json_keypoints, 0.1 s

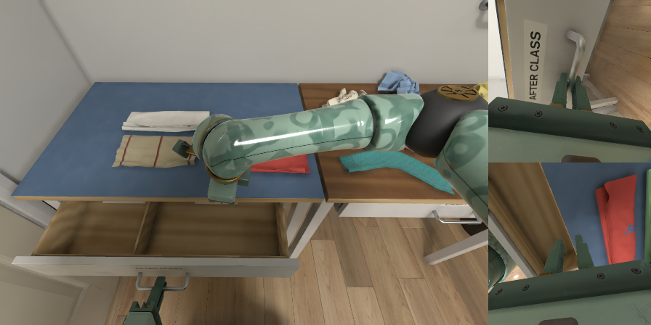R 442 41 857, 27 6 -96, 96 -14 26, 21. L 273 207 671, 91 0 -42, -42 0 -91, 10. Base. Head 0 52. Camera 173 1 1292, 61 0 -79, 0 -100 0
{"right": {"points": [409.8, 32.8, 972.6, 422.9, 43.3, 852.1, 461.6, 37.8, 862.6]}, "left": {"points": [164.1, 206.6, 721.1, 267.0, 206.7, 657.6, 279.4, 206.8, 684.6]}, "base": [0.0, 0.0, 0.000], "head": [0.002, 0.907]}

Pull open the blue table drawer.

{"right": {"points": [409.1, 32.6, 973.0, 422.2, 43.2, 852.5, 461.0, 37.6, 863.0]}, "left": {"points": [152.7, 205.5, 722.4, 257.2, 205.8, 662.6, 265.7, 205.8, 680.8]}, "head": [0.002, 0.908]}
